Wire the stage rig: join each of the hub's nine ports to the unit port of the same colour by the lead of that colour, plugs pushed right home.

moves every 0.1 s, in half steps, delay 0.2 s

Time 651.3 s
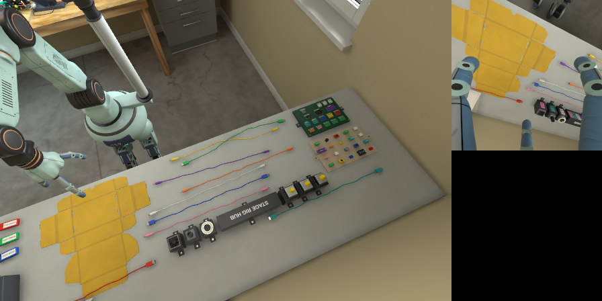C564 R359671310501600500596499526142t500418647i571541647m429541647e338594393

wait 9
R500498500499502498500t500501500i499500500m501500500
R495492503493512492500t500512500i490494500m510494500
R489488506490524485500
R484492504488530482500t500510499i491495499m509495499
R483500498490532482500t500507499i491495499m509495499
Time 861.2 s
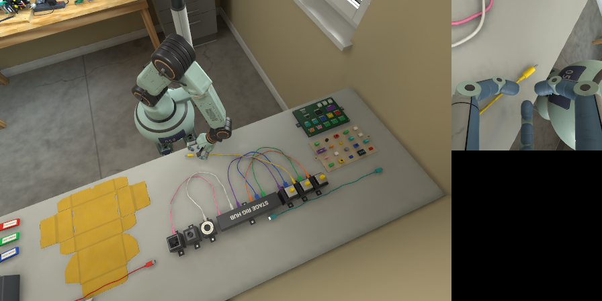C564 R450746368441581498456470585025t500479633i518510632m482511632e455615381

R488526500500502500500
R493516499
hold
hold
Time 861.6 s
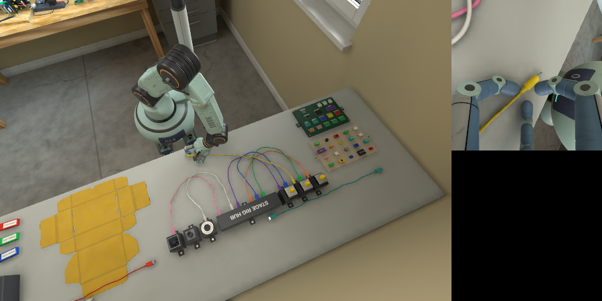C564 R446753367441580499458470586025t500479633i518510632m482511632e458620377

R497506499t500504500i496498500m504497500
R497508499
R497508499i496498500m504497500
R497508499t500503501i496498500m504497500
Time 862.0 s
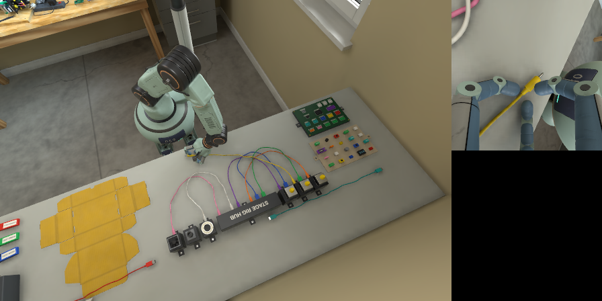C564 R446753367441581499458471586023t500481632i517510632m483510633e458620377

R496508502t500503501i496498500m504497500
R496508502t500504501i496498500m503497500
R496508502t500504500i496498500m503497500
Rt500504500i496498500m503497500
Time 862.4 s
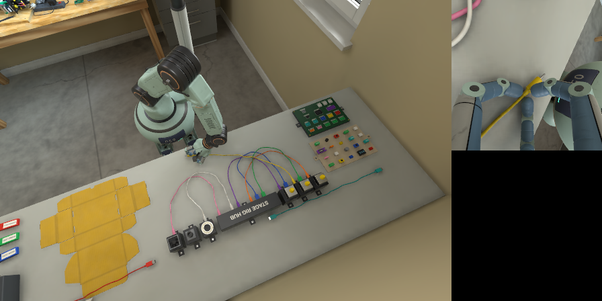C564 R446754367442581498458471586012t500486632i512507632m489508632e458620377

Rt500504500i500500501m499499500
Rt500499500i499500500m500499500
R499504498t500503498i494497497m505496497
R504486495
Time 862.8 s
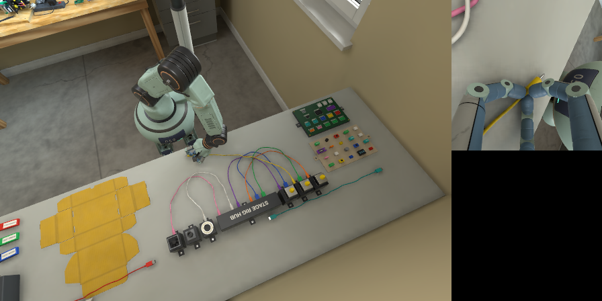C564 R446754367441581499458471586006t500490632i511506632m492506633e458620377

R514468488500496500500m505496496
R526460481498484501500t500504498i496498498m506496496
R534464475497472499500t500505497m506495495
R539470472497466499500i496498498m507494495
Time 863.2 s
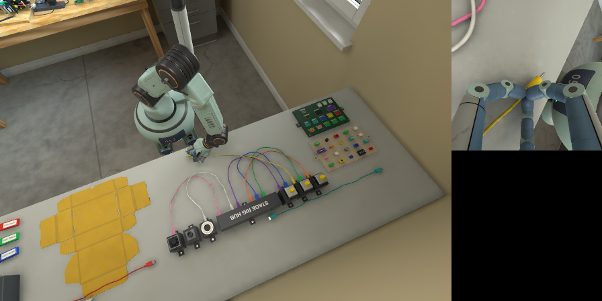C564 R447751366441581498457471585002t500490632i507503630m492506633e457618378

R540476469497462499500t500506496i495498497m508494493
R542480468497462499500i495497497m509493493
R544482467499462498500t500507495i494497496m510493492
R543486465499464498500
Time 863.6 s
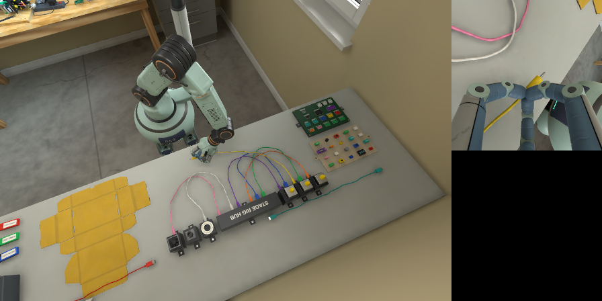C564 R455744359444581483438472573001t500491632i506503630m492506633e455615383

R543488465497462499500t500508495i493496495m511492491
R543490465497462499500
R543492465499464498500t500509494i492495494m512491490
R543494465498462496500t500510493i491495493m513491489
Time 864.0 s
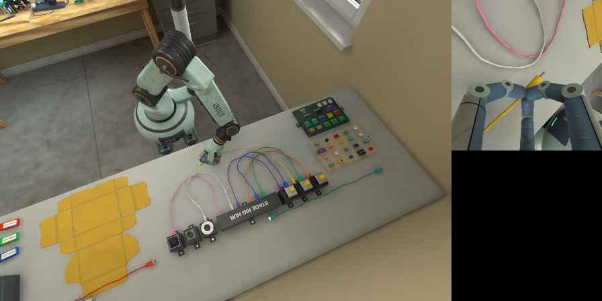C564 R465740351452581467419474553001t500491632i506503630m492506633e455613385

R543494465498462496500t500511493i490495492m514490488
R543494465498462496500t500511492i489494491m515490487
R542496464498464496500t500512492m515489486
R542498464499464498500t500512491i488493490m516489485
